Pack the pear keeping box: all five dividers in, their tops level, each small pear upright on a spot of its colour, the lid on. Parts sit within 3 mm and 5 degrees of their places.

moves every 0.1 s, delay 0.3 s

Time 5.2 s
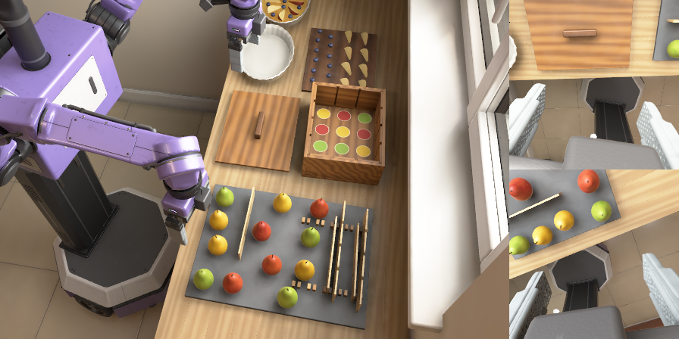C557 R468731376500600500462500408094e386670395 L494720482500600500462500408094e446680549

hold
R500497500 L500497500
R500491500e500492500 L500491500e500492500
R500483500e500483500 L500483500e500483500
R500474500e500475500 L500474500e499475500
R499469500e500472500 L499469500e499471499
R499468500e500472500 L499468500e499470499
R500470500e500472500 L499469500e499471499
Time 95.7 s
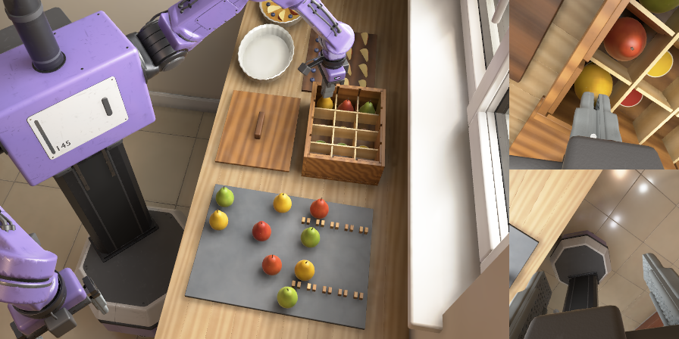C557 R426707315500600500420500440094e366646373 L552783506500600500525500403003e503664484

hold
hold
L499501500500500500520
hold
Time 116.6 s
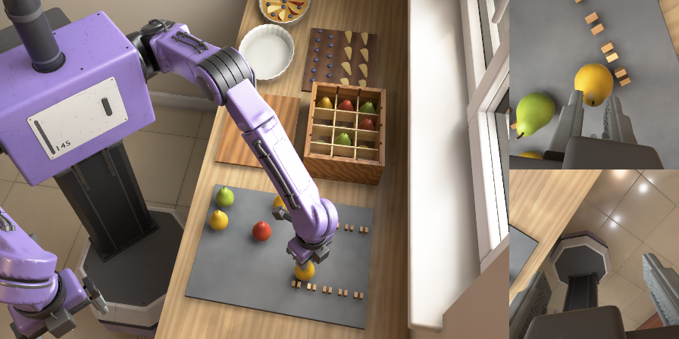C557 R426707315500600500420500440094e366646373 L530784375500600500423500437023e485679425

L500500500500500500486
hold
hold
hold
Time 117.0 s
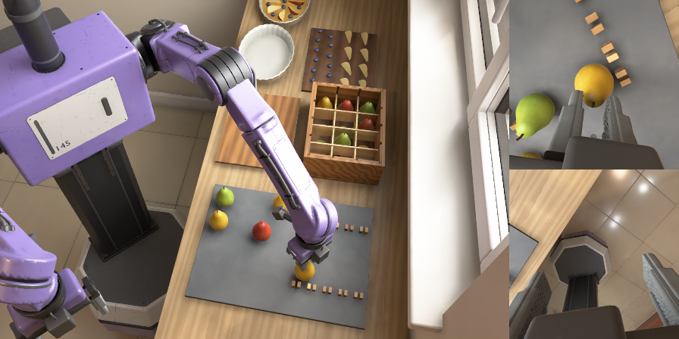C557 R426707315500600500420500440094e366646373 L530784375500600500423500437015e485679426

hold
hold
L500499500500500500497
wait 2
L500500500
L500496500
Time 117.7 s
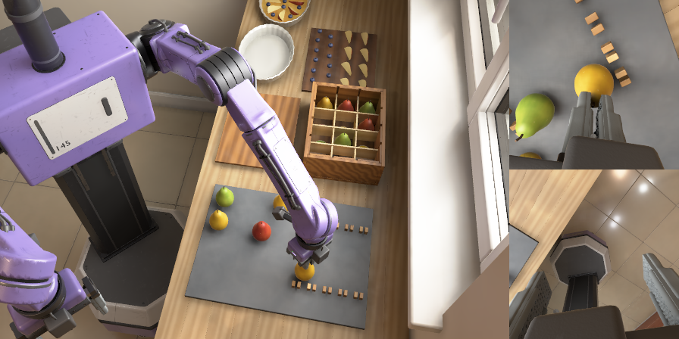C557 R426707315500600500420500440094e366646373 L530784375500600500423500437003e485679425

L500489500
L500475500
L500459501
L500444501
L500434502e485466514
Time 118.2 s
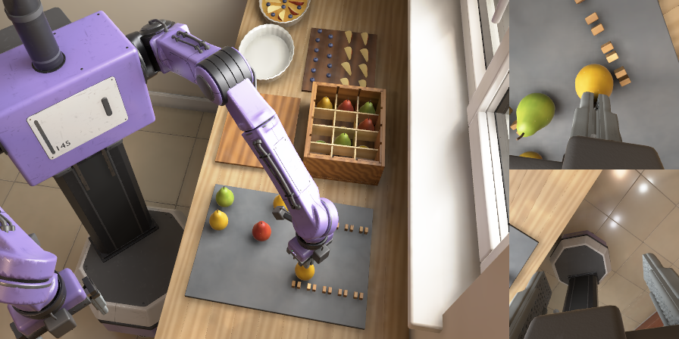C557 R426707314500600500420500440094e366646373 L530782375500600500423500437004e485677426

L504437514500497500500e486465519
L511450534500492500500
L518469557500486500500
L524484574500482500500
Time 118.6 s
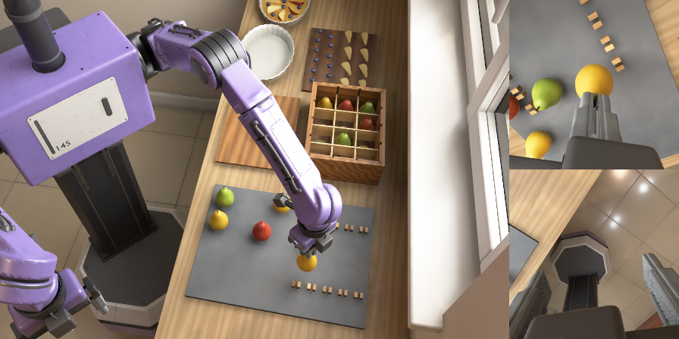C557 R426707315500600500420500440094e366646373 L530764375500600500423500437004e481666431

L526495583501480500500
L527499587501479500500
L527501587501479500500
L527501587500478500500
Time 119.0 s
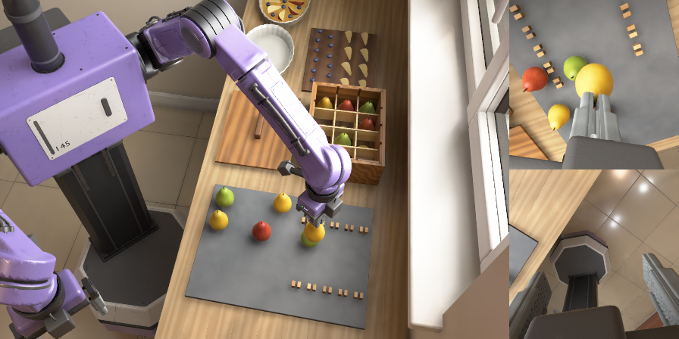C557 R426707314500600500420500440094e366646373 L536754394501600499433500425004e480656442

L527501587500478500500
L527502588500479500500
L528502588501479500500
L528502588501479500500
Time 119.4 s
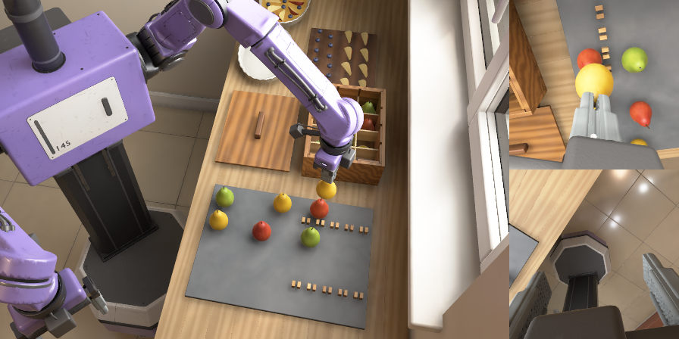C557 R426707315500600500420500440094e366646373 L544754419501600500451500413004e482652452

L527502585501477500500
L526502583501474500500
L524505579501476500500
L524508575501481500500
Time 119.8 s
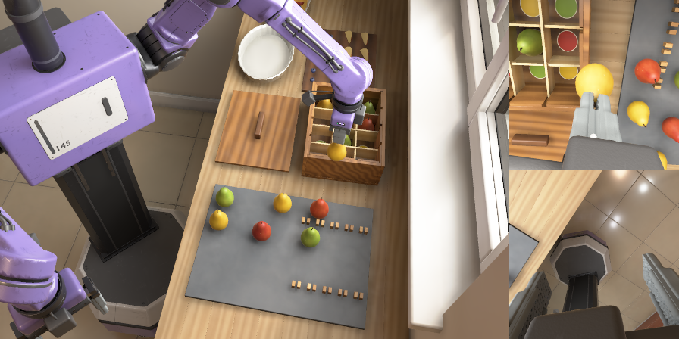C557 R426707315500600500420500440094e366646373 L553755448500600499473499404004e487650463

L520511564501488500500
L516512549501492500500
L510510532
L506506517
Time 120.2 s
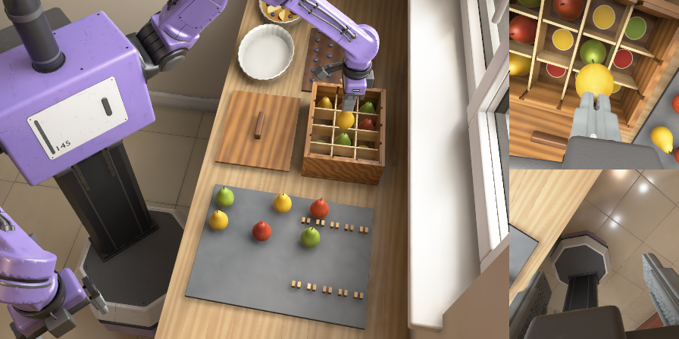C557 R426707315500600500420500440094e366646373 L562757477500600500502500400004e494654476

L502502506500499499500
hold
L500499500
hold
